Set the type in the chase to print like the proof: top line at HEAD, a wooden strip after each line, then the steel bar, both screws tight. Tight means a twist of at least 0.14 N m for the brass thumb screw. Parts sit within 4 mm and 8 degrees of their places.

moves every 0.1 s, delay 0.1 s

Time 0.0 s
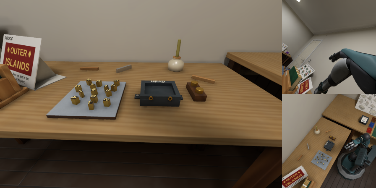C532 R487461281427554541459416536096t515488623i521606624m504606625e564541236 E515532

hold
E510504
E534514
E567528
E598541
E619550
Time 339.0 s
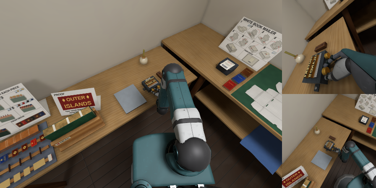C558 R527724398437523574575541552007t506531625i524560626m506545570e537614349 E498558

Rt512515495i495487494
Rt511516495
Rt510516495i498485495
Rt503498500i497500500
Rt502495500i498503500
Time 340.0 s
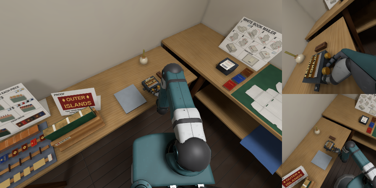C558 R527724398437523574575541552016t507525625i523567626m506545570e537614349 E498558

Rt496509500i505492499
Rt505512499i497489498
Rt511515498i492485496
Rt514510499i493489496
Ri494490496
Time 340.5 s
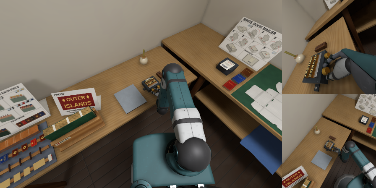C558 R527724398437524574575541552002t501535625i529557625m506545570e537614349 E498558

Rt513510498i494490496
hold
Rt513513497i494489495
Rt513514496i494488495
Rt513515495i494487494
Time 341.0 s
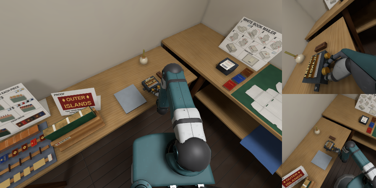C558 R527724398437523574575541552007t507531625i524561626m506545570e537614349 E498558

Rt511515495i495486495
Rt510515495
Rt504499500i497500500
Rt502496500i499502499
Rt501495500i499504499
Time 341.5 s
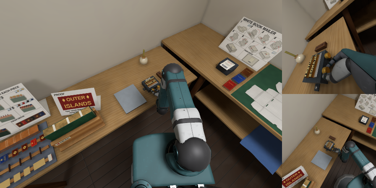C558 R527724398436523574575541552012t514528625i516565626m506545570e537614349 E498558

Rt498496500i502503499
Rt492499500i507501500
Rt487504500i513496500
Rt486508500i513493500
Rt492508500i507492500
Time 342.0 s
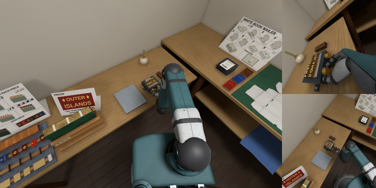C558 R527724398437523574575541552016t507525625i523567626m506545570e537614349 E498558

Rt502511499i500490498
Rt510514498i494487496
Rt512515498i492486496
Rt513509499i494490497
Rt513509499i494490496
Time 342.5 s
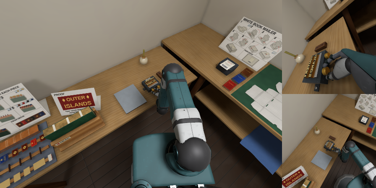C558 R527724398437523574575541552002t501535625i528557625m506545570e537614349 E498558

Rt513510498
Rt513512497i494489495
Rt512512496i494488495
Rt512513495i494488494
Rt511514495i495487494
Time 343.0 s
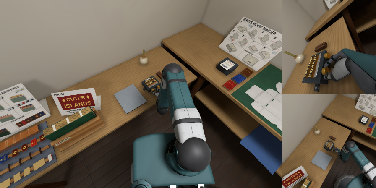C558 R527724398437523574575541552007t508531625i523561626m506545570e537614349 E498558

Rt511515495
Ri499485495
Rt504497500i498502500
Rt503495500i498504500
Rt502495500i499504500
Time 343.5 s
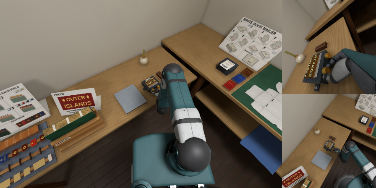C558 R527724398436523574575541552013t513527624i516565626m506545570e537614349 E498558

Rt496498500i505502500
Rt489502500i511498500
Rt486506500i514494500
Rt489508500i510492500
Rt498509500i503491499
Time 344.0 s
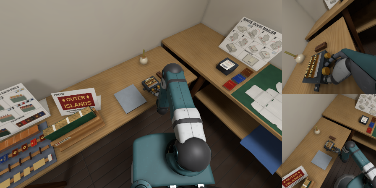C558 R527724398437524574575541552012t501528625i529564626m506545570e537614349 E498558

Rt507513499i495488497
Rt512515498i492486495
Rt513510499i493489496
Rt513510499i494490496
Rt514510499
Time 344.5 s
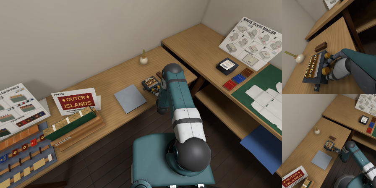C558 R527724398437523574575541552003t501534625i528558625m506545570e537614349 E498558

Rt514511498i494490496
Rt515512497i494489495
Rt516513496i494489495
Rt516514496i494488495
Rt517514496i495488495
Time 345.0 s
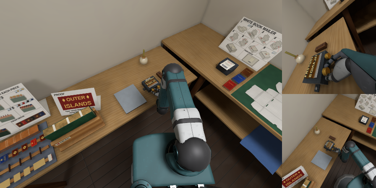C558 R527724398437523574575541552006t502531624i523560625m506545570e537614349 E498558

hold
Rt510498501i497503500
Rt510496500i498506500
Rt509495500i499506500
Rt500498500i503504500
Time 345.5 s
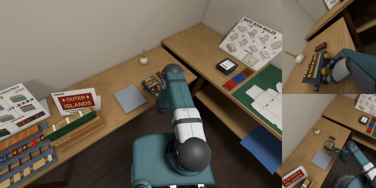C558 R527724398437523574575541552014t511526625i516565625m506545570e537615349 E498558

Rt492501500i509500500
Rt487505500i513496500
Rt487507500i512493500
Rt494508500i506492500
Rt503511499i498489498
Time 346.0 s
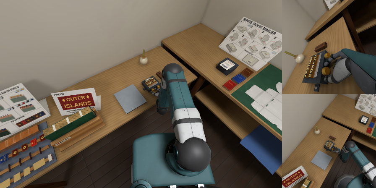C558 R527724398437524574575541552010t500529625i530563626m506545570e537614349 E498558

Rt510514499i492486496
Rt511515498i492486495
Rt513510499i494490496
Rt514510499
Rt514511498i494490496
Rt515512497i494490495
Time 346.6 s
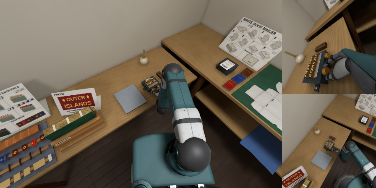C558 R527724398437523574575541552004t502533625i527558625m506545570e537614349 E498558

Rt516512496i494489495
Rt517513496i495489495
Rt517514496i495488495
hold
Ri497488496
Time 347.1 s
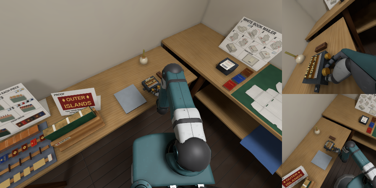C558 R527724398437523574575541552008t503529624i519560625m506545570e538615349 E498558

Rt512511498i499492497
Rt510501500i499502500
Rt510495500i499507500
hold
hold
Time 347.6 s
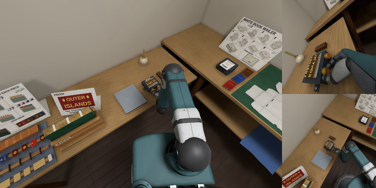C558 R527724398437523574575541552015t513526624i516566625m506545570e537614349 E498558

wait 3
Rm500500502
Ri500501500
hold
Rt500490500i500511500m500499501
R500500499
R503498495m500499501
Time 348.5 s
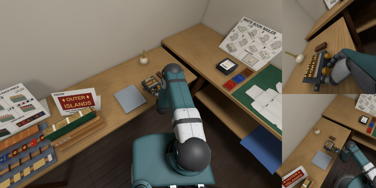C558 R527724398437523574575541552025t515520624i516575625m506545572e537614349 E498558

R507494489500501500500m500499502
R509486488500502500500
R507477490
R504474493500501500500
R501477495
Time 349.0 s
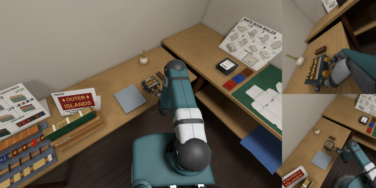C558 R530716393438524575576541550032t515515624i516580625m506543574e539608349 E498558

R500476495
R500469494
R500464493
R499463492
R499468493
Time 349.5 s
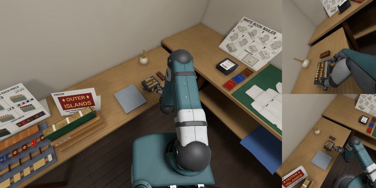C558 R531698389439524575577541549032t515515624i516580625m506543574e540588345 E498558

R499478496
R500487498
hold
hold
hold
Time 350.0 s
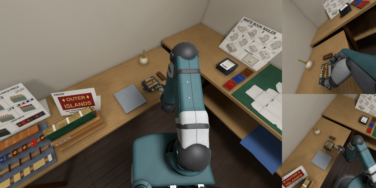C558 R531691387439524575577541549032t515515624i516580625m506543574e540582342 E498558

hold
hold
hold
hold
hold
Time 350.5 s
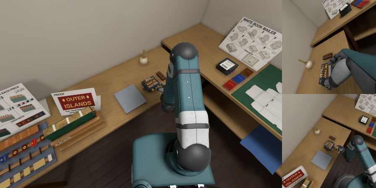C558 R531691387439524575577541549032t515515624i516580625m506543574e540582342 E498558

hold
hold
hold
hold
hold
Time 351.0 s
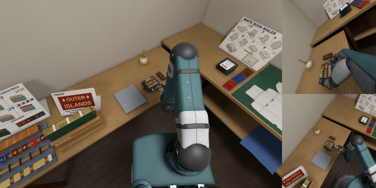C558 R531691387439524575577541549032t515515624i516580625m506543574e540582342 E498558

done
